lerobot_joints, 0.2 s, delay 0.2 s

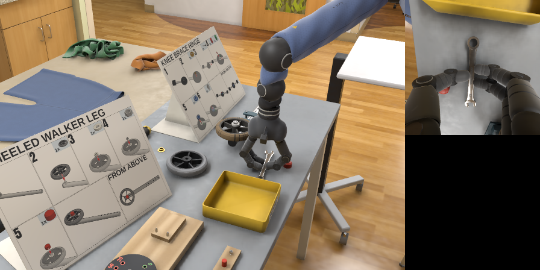R joints 110 41 -120 119 -69 5 145, 657 -213 830, -1 0 -100, 94 35 -1, 6, tips 0 -16 159, 15 12 160, -15 12 160. Torso joints 605. Base. Camera 116 740 1585, 55 -66 -51, -77 -64 1
{"j1.pos": 109.9, "j2.pos": 40.8, "j3.pos": -119.9, "j4.pos": 119.2, "j5.pos": -68.5, "j6.pos": 5.2, "j7.pos": 144.9, "grip.pos": 4, "thumb_x.pos": 0.0, "thumb_y.pos": -16.3, "thumb_z.pos": 159.4, "index_x.pos": 15.2, "index_y.pos": 11.8, "index_z.pos": 160.3, "middle_x.pos": -15.2, "middle_y.pos": 12.1, "middle_z.pos": 160.0, "t1.pos": 604.8, "forward.pos": 0.0, "left.pos": 0.0, "turn_left.pos": 0.0}

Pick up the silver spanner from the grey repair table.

{"j1.pos": 114.9, "j2.pos": 41.3, "j3.pos": -118.1, "j4.pos": 120.4, "j5.pos": -71.4, "j6.pos": 10.0, "j7.pos": 141.7, "grip.pos": 0, "thumb_x.pos": 0.0, "thumb_y.pos": -7.4, "thumb_z.pos": 154.2, "index_x.pos": 15.2, "index_y.pos": 6.4, "index_z.pos": 157.1, "middle_x.pos": -15.2, "middle_y.pos": 6.1, "middle_z.pos": 157.0, "t1.pos": 605.1, "forward.pos": 0.0, "left.pos": 0.0, "turn_left.pos": 0.0}
